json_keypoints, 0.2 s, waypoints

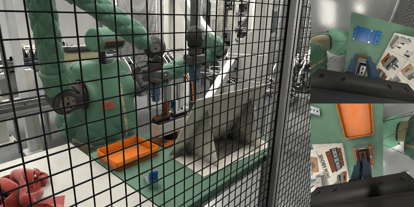R 489 -5 1029, 0 0 -100, -100 -8 0, 4. L 456 275 1066, 0 0 -100, 100 -1 0, 25. Camera 1281 -689 1310, -73 63 -28, 66 75 -2
{"right": {"points": [488.9, -5.3, 1149.2, 501.0, -4.3, 1029.1, 476.5, -6.1, 1029.2]}, "left": {"points": [456.2, 275.0, 1186.1, 478.9, 275.3, 1066.0, 433.4, 275.6, 1066.1]}}

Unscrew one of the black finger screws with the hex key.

{"right": {"points": [490.2, -3.2, 1149.2, 498.9, 1.2, 1029.1, 481.2, -8.6, 1029.2]}, "left": {"points": [456.8, 274.9, 1186.3, 479.4, 275.1, 1066.3, 433.9, 275.5, 1066.3]}}
